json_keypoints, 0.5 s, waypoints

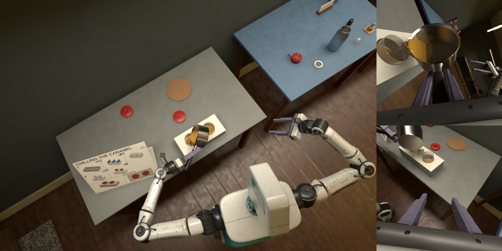R 433 -251 264, 42 52 -75, 78 -63 0, 64. L 435 189 184, 36 -89 -27, -14 -34 93, 27. Base. Camera 84 215 1630, 33 -1 -94, -25 -97 -8
{"right": {"points": [383.0, -313.6, 353.4, 400.3, -225.1, 264.0, 465.4, -277.3, 263.8]}, "left": {"points": [391.6, 296.2, 216.4, 431.5, 181.1, 205.4, 438.2, 197.3, 161.8]}, "base": [0.0, 0.0, 0.000]}

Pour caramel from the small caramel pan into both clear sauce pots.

{"right": {"points": [382.3, -313.7, 353.3, 400.4, -225.0, 264.1, 465.2, -277.7, 264.0]}, "left": {"points": [387.7, 287.2, 223.9, 431.2, 179.5, 192.0, 435.1, 188.3, 174.1]}, "base": [0.7, -0.1, 0.000]}
